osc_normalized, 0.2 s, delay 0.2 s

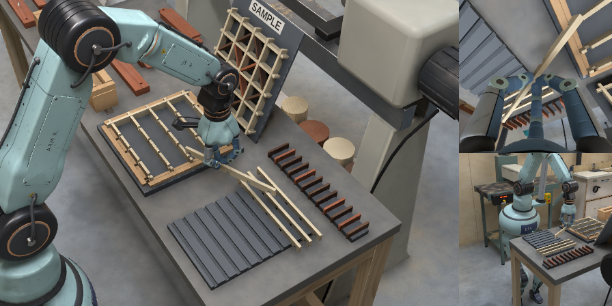R 434 40 97, 0 -2 -100, 91 41 0, 2, tips 0 -11 146, 4 6 144, -6 6 144. Base. Camera -65 -781 1092, 38 59 -71, 84 -55 -1

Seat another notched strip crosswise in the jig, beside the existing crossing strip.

[-0.043, 0.226, 0.000, 0.005, -0.009, 0.240, 0.67, 0.000, 0.000, 0.000, 0.000, 0.000, 0.000, 0.000, 0.000, 0.000, 0.000, 0.000, 0.000]
